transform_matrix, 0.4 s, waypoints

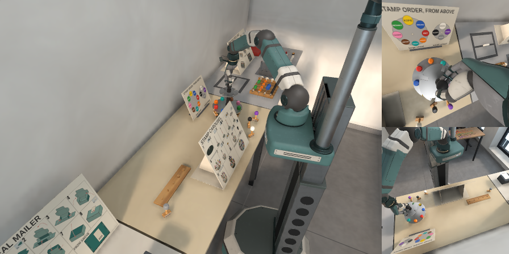R 396 -491 252, -24 55 -80, 32 -73 -60, 25, tips 16 27 124, 24 66 125, 6 68 125. Base. Camera 232 1128 1139, 20 -77 -61, -97 -26 1
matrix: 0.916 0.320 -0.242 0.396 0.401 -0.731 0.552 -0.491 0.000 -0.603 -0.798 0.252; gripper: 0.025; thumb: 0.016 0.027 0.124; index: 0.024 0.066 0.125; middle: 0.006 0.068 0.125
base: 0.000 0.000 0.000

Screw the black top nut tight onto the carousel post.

matrix: 0.973 0.183 -0.139 0.395 0.230 -0.776 0.587 -0.491 0.000 -0.603 -0.798 0.251; gripper: 0.010; thumb: 0.017 0.047 0.118; index: 0.023 0.056 0.122; middle: 0.006 0.057 0.121
